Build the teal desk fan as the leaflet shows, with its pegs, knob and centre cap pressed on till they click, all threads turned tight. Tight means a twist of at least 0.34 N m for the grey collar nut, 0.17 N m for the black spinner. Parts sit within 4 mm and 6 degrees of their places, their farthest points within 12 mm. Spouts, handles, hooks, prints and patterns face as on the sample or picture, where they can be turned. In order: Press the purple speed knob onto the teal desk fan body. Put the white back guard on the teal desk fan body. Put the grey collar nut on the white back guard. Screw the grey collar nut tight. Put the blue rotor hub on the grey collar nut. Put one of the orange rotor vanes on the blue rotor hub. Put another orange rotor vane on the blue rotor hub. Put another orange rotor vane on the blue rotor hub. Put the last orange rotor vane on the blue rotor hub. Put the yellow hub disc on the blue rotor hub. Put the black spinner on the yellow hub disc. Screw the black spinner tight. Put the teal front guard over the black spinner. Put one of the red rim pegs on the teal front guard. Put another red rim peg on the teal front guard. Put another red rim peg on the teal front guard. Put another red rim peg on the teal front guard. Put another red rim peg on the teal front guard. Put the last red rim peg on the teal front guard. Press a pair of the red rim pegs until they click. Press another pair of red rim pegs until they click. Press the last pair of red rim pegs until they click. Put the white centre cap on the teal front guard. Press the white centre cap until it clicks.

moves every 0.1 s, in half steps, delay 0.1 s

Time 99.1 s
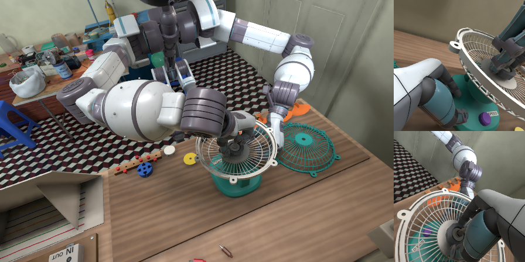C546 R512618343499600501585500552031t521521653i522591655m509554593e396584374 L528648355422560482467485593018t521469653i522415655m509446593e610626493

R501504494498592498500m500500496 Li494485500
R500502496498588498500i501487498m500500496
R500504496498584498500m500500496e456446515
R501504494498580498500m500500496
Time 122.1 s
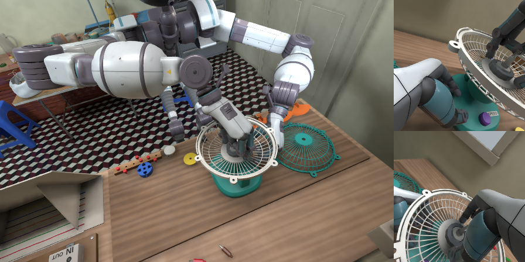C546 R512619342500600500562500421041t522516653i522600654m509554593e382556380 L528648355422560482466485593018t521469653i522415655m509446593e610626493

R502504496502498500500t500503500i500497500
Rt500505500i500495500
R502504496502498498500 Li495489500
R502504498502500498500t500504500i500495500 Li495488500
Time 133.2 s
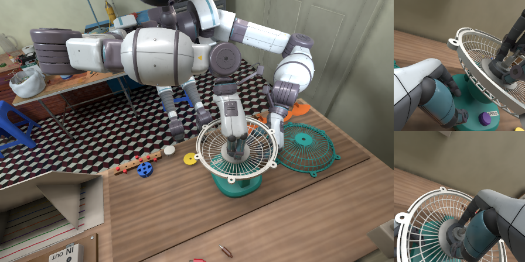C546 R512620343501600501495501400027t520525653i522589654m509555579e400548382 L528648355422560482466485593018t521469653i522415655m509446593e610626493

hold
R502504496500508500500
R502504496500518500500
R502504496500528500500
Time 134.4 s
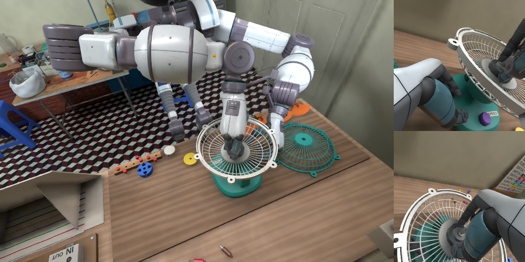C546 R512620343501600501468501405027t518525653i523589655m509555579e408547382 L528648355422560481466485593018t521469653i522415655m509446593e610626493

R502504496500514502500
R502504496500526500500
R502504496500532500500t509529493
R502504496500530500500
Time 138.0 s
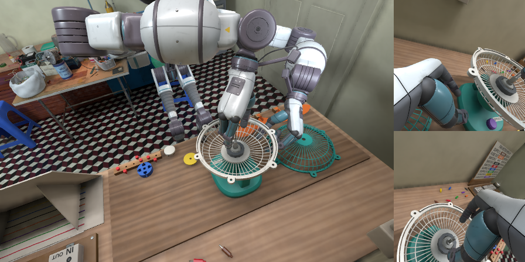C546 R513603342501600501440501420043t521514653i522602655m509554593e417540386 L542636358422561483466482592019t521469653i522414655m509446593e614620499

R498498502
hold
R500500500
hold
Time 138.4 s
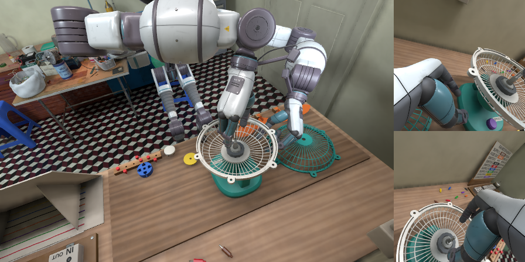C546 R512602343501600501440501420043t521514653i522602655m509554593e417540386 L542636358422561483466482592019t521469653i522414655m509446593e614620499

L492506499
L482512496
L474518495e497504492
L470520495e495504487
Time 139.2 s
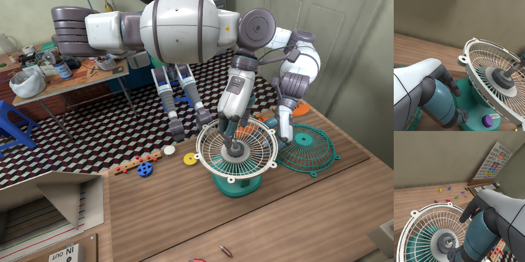C546 R513602343501600501440501420043t521514653i522602655m509554593e417540386 L534642356422561483466482592019t521469653i522414655m509446593e612622495

L472522495
L476522495
L486522496
L492520497
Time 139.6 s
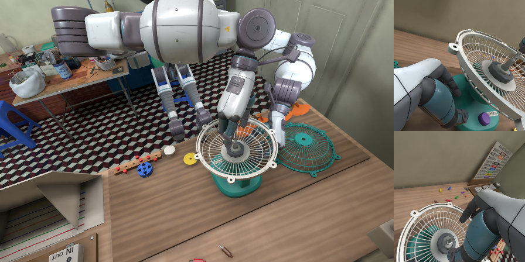C546 R513602343501600501440501420043t521514653i522602655m509554593e417540386 L528646355422561483466482592019t521469653i522414655m509446593e611624493

L500522498
L500526498
L500526500i499499500
L498524502504500500500
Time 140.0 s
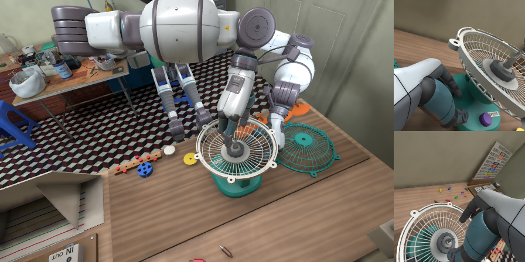C546 R513602343501600501440501420043t521514653i522602655m509554593e417540386 L528648355422560482466484593018t521469653i524417655m509446593e610626493

Li497496500
hold
hold
R500516498 L498522502i496495501
R500534498
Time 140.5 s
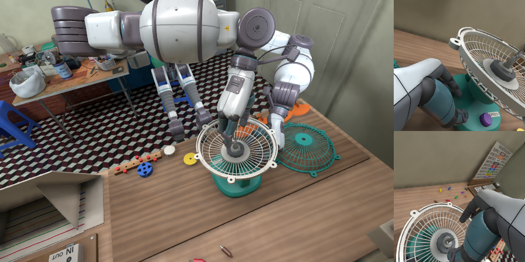C546 R512602343501600501440501420043t521514653i522602655m509554593e417540386 L528648354422560481466485593017t521469653i524417654m509446593e610626493

R498554498e501516492 Li496494501
R498562496
R500556498 Li495494501
R500544498 Li495493501
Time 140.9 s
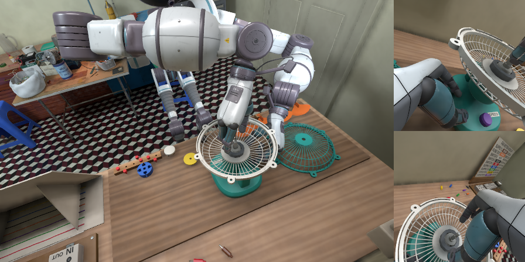C546 R512610343501600501440501420043t521514653i522602655m509554593e417543385 L528648355422560481466485593017t521469653i524417654m509446593e610626493

R500530498
R500526498 Li495492500
R502518496
Li495492500
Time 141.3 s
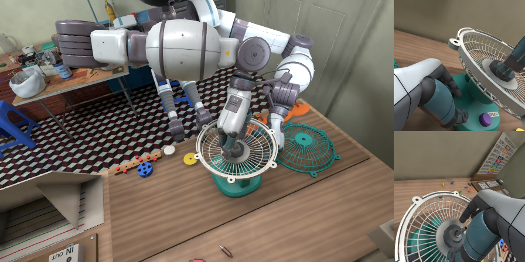C546 R512617343501600501440501420043t521514653i522602655m509554593e417547383 L528648355422560481466485593017t521469653i523417655m509446593e610626493

Li495492501
hold
Li495491501
Li495491501
hold
R503504494
hold
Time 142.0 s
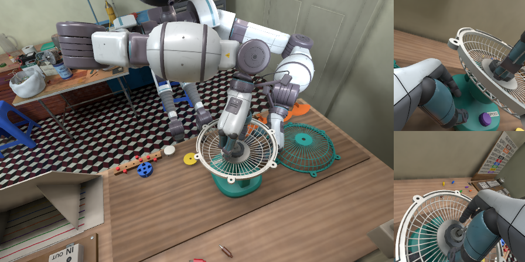C546 R512618343501600501440501420043t521514653i522602655m509554593e417547383 L528648355422560481466485593018t521469653i523416654m509446593e610626493

Li495491502
R502504496 Li495490502
hold
hold
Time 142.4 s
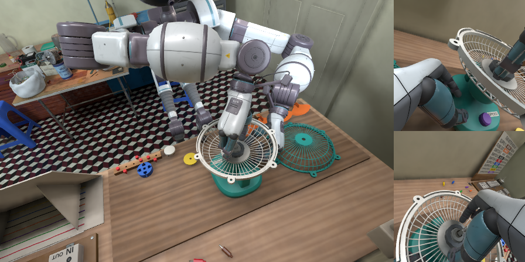C546 R512618343501600501440501420043t521514653i522602655m509554593e417548383 L528648355422560481466485593018t521469653i523416655m509446593e610626493

R502504496t500504500i500498499
R502506498t500506500i500496499
R502508498i500495500 Li494489500
Rt500504500i500495500
R502506496498492500500t500504500i500495500 Li494488500
R502504496500480500500i500495500e482494500
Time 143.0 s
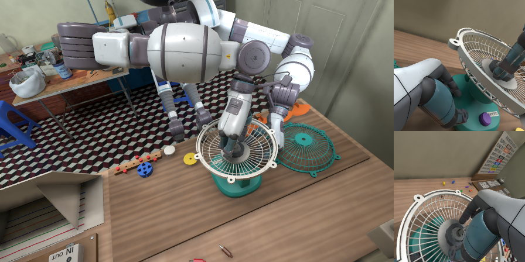C546 R512619343501600501440501420035t521519653i522596654m509554593e417548383 L528648355422560481466485593018t521469653i523416655m509446593e610626493

R500504496500466500500t500503500i500496500
R501502494500456500500t500503500i500496500
R500504496500450500500t500499500i500496500e448498496
R502504496500450500500t501504500i501495500m500500499 Li494488501
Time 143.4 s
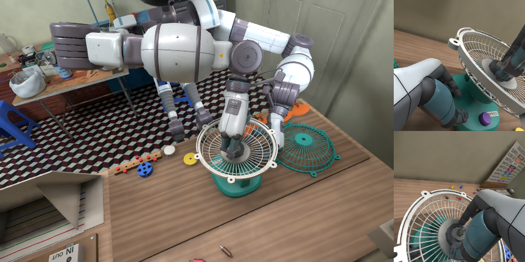C546 R512619343500600500458500409030t521522653i522592654m509554593e412547382 L528648355422560481466485593018t521469653i523415655m509446593e610626493

R502504496500450500500t501515498i502486498m500500497
R502504496502450500500t502526494i504477494m500499496
R502504496502450498500t501527494i504474493m500500496e446512496
R503504494502448498500t498528493i505472492m500500496 L500526498
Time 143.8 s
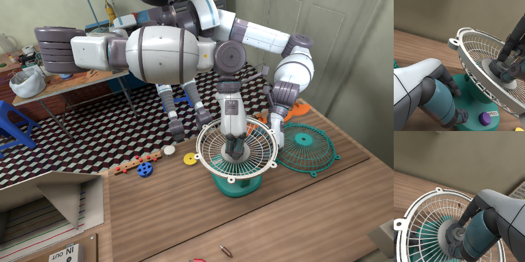C546 R512619343499600500491500400027t525525653i522590655m509554590e402548382 L528648355422560481466485593018t521469653i522415655m509446593e610626493

R505504494500448498500m500500496
R503504494502450498500m500500496e450520497
R502504496502458498500t501528493m500500496
R502504496502470500500
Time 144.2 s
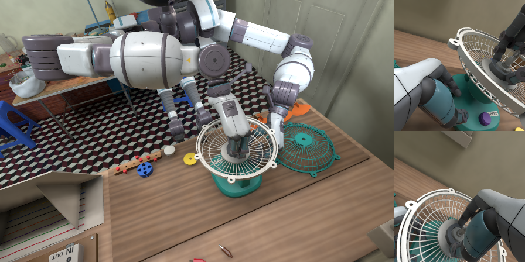C546 R512619343500600500526500403026t521525653i523589654m509554585e392551381 L528648355422560481466485593018t521469653i523415655m509446593e610626493

R502506496500484500500m500500496 Li494487501
hold
hold
R501504494t502521495i502479495m500501499 Li494487500
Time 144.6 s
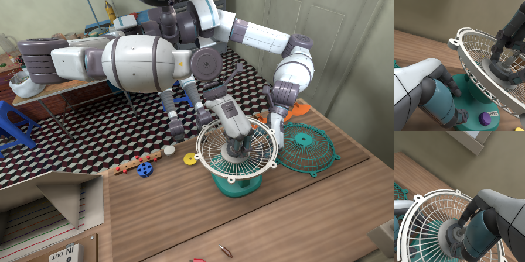C546 R512619343500600500539500408026t521525653i523589654m509554581e388553381 L528648355422560481466485593018t521469653i522415655m509446593e610626493

Rt501507499i501493499m500500501
R502502496t500499500i500501500
R502500496
Ri500501500 Li494487501
Rt500499500
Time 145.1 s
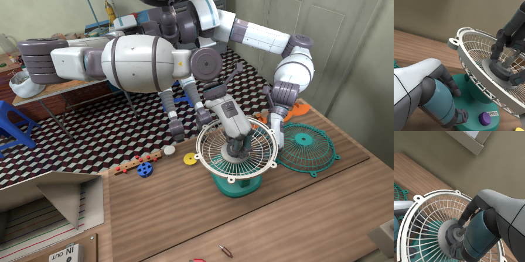C546 R512618343500600500539500408029t521523653i523591655m509554581e388553381 L528648355422560481466485593018t521469653i523415654m509446593e610626493

R500502496t500498500i500503500
Rt500493500i499507500m500500504
Ri498509500m500500507
R502504496t501495500i499506500m500500508
Ri499502500m500500507
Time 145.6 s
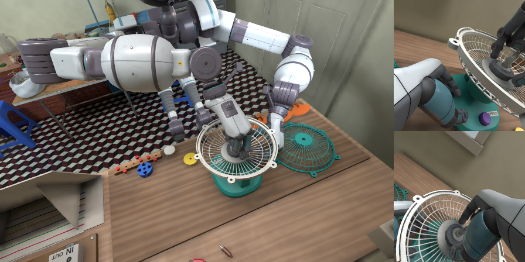C546 R512618343500600500539500408037t521518653i522597655m509554585e388553381 L528648355422560481466485593018t521469653i523415654m509446593e610626493

R502506496500502500500t501502500i500498500 Li494487502
R502510496500510500500m500501503
R502512496500514500500i500498500
R502514496500516500500e516490502
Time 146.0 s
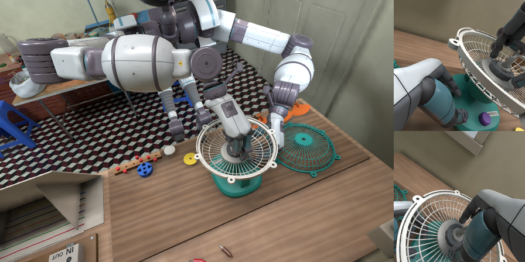C546 R512619343501600500537500407038t522518653i522598655m509554592e388553381 L528648355422560481466485593018t521469653i522415655m509446593e610626493

R502512496502512500500e512492501
R502508496502502500500 Li494486500
R502508496500494502500
R500506496500488502500
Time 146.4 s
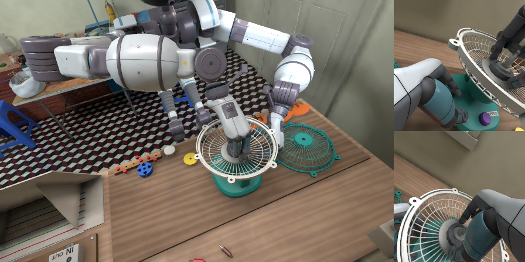C546 R513620343501600501530500404037t521518653i522598655m509555592e390552381 L528648355422560481466485593018t521469653i522415655m509446593e610626493

R502506496500486500500
R501506494500486500500
Rt499501500
R500506496500496500500 Li494486500
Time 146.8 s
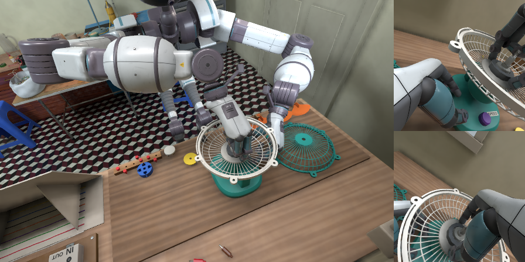C546 R513620343500600500538500407037t522518653i522598655m509555593e388553381 L528648355422560481466485593018t521469653i522415655m509446593e610626493

R502504496
R502502496
R503500494
R502496496 Li494486501
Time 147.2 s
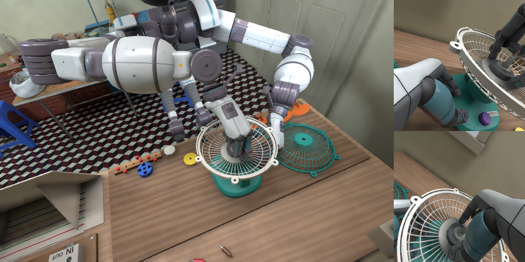C546 R512620343500600501539500408037t521519653i522598655m509555593e388553381 L528648355422560481466485593018t521469653i523415654m509446593e610626493

R502496496
hold
hold
hold
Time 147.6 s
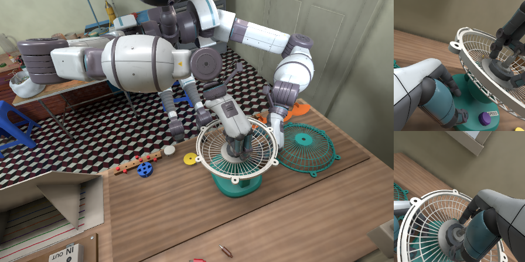C546 R513619343500600500539500408036t521519653i522597655m509555593e388553381 L528648355422560481466485593018t521469653i523415654m509446593e610626493

R500506496
R500510496
R500512496
R502512496 Li494486502
R502508496502502500500
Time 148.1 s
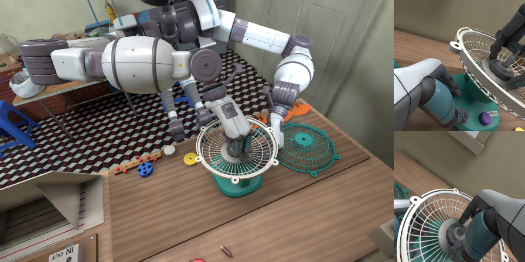C546 R512620343500600500539500408036t521519653i522597655m509555593e388554380 L528648355422560481466485593018t521469653i523415654m509446593e610626493

R502508496502504500500
R502508496500508500500t501500500
R503506494500510500500 Li494486500
R502506496500508500500e508490503
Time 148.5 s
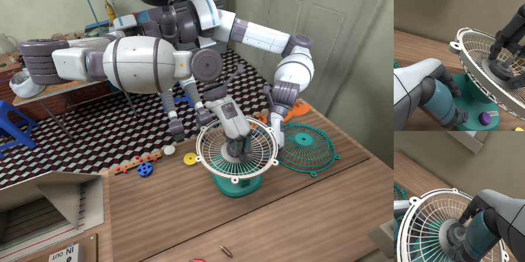C546 R512620343501600500536500407037t521519653i522598655m509555593e388554380 L528648355422560481466485593018t521469653i522415656m509446593e610626493

R502506496500506500500
R502506496t501500500
hold
R500504496
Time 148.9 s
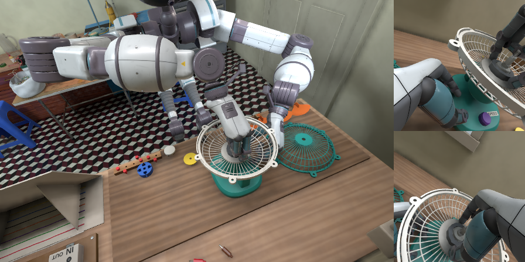C546 R512620343501600500532500405037t521519653i522597655m509555593e389552381 L528648355422560481466485593018t521469653i522415655m509446593e610626493

R500502496
R502498496
R502496496 Li494485500
hold
hold
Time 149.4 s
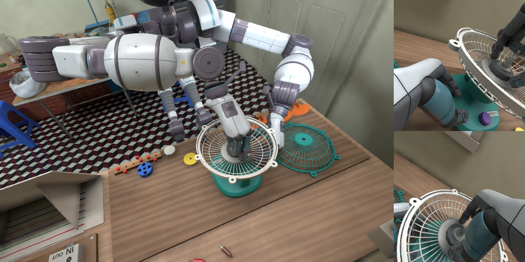C546 R512619343501600500533500405037t522519653i522597655m509555593e389552381 L528648355422560481466485593018t521469653i522415655m509446593e610626493

hold
R503504494
hold
R502506496502502500500
R502508496502506500500 Li494486501
R502510496500510502500
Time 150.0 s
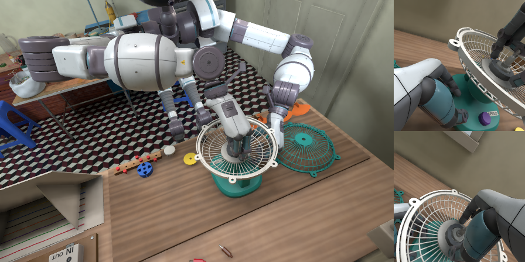C546 R512619343501600501532500405037t522519653i522597655m509555593e389552381 L528648355422560481466485593018t521469653i522414654m509446593e610626493

R502512496500512502500
R502510496
hold
R500506496500496500500
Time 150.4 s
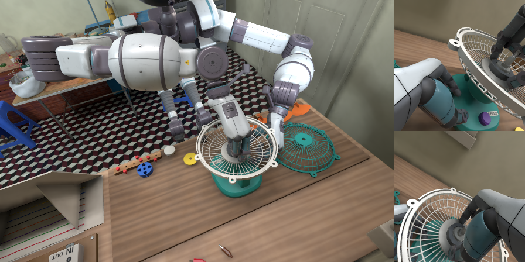C546 R513620343500600501526500403037t522519653i522597655m509555592e391552381 L528648355422560481466485593018t521469653i522414654m509446593e610626493

R500506496500492500500t499500500
R500506496500490500500
R500506496500492500500
R502506496500494500500i499499500
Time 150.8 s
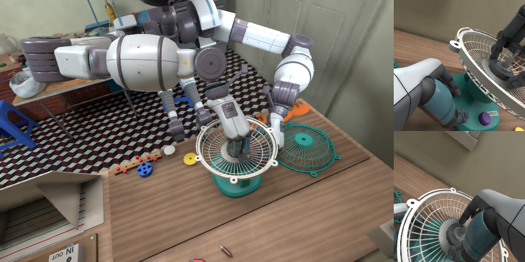C546 R512620343500600500530500405037t522519653i522597655m509555593e390552381 L528648355422560481466485593018t521469653i522414654m509446593e610626493

Li494486502
hold
R503502494
R503500494t499500501i500499500
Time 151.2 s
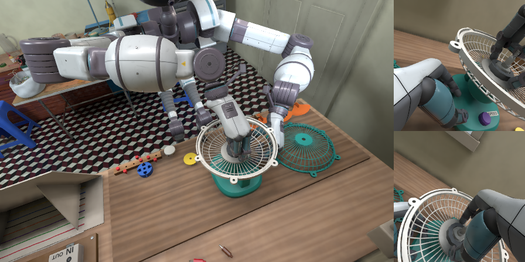C546 R512620343500600500532500405037t521519653i521597655m509555593e389553381 L528648355422560481466485593018t521469653i522415655m509446593e610626493

R502496496 Li494486500
Rt501500500
R500500496
hold
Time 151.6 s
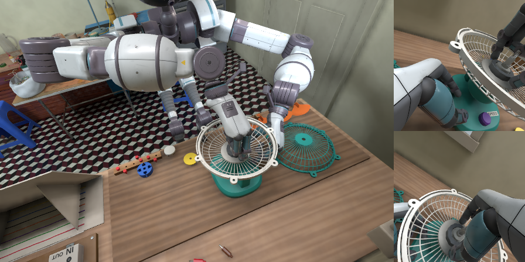C546 R512619343500600500532500405037t521519654i521597655m509555593e389552381 L528648355422560481466485593018t521469653i522415655m509446593e610626493

Li494485500
hold
R502504496502500500500t499502500i500498500
Rt500505500i501495500
R503504494502498500500i501495500
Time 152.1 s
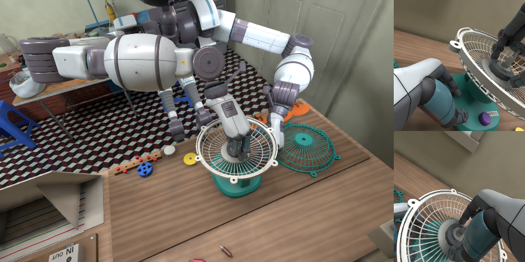C546 R512619343500600501532500405035t521519653i521596655m509555593e389553381 L528648355422560481466485593018t521469653i522415655m509446593e610626493

Rt500504500i501495500
R501504494502502500500t500504500i501495500
R500504496500512500500t499499500i500495500e510488503
R500504496500522500500t500504499
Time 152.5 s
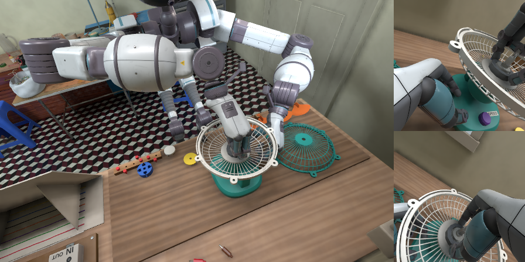C546 R512619343501600502532501405029t522523653i522591655m509555593e389553381 L528648355422560481466485593018t521469653i522415655m509446593e610626493

R502504496500536500500t501515497i501486497m500499497
R502506496500546500500t502525495i503476494m500499496e546484503
R502504496500552502500t503527494i504473492
R502504498500552502500t503529493i504472492m500500496
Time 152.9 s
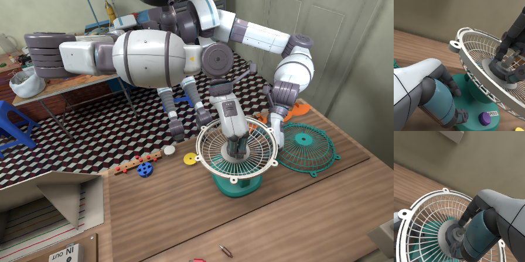C546 R512619343502600501507501400026t521525653i522589655m509554589e395550381 L528648355422560481466485593018t521469653i522415655m509446593e610626493

R502504496500552502500m500500496e558488504
R502504496500552502500m500500496
R502504496500554502500m500500496e560490507
R502506496500552502500t505526494i504475493m500500496
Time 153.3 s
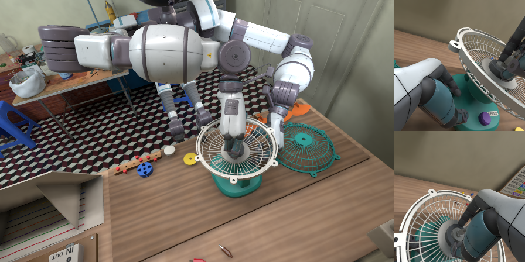C546 R512619343501600501471502404025t519526653i522588654m509554585e405548382 L528648355422560481466485593018t521469653i522415655m509446593e610626493

R502506498500542502500t506524495i503477494m500500496
R500506498500532502500t507519497i502481496m500501497
R500506496500518502500t509516498i501483497m500501499
Rt510512499i500488498m500501502
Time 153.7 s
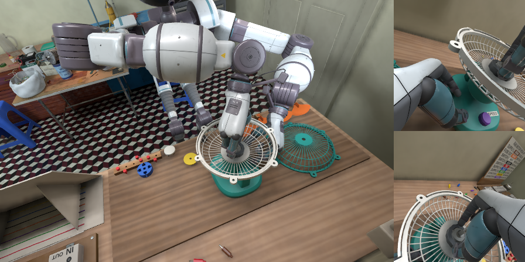C546 R512619343501600501447501415025t515526653i523588655m509555580e414548383 L528648355422560481466485593018t521469653i523415654m509446593e610626493

R500506498t511510499i500490498m500500503
Li494486501
Rt508506500i499495499m500499503
R502508496502508500500m500500504e510496503
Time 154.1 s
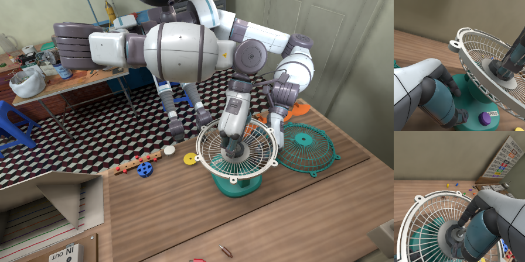C546 R512618343501600501446501416026t518525653i523588655m509555583e415548383 L528648355422560481466485593018t521469653i522415655m509446593e610626493

R502508496502516500500
R502508496500522500500m500500503
R504510498500526500500
R502510496502522502500
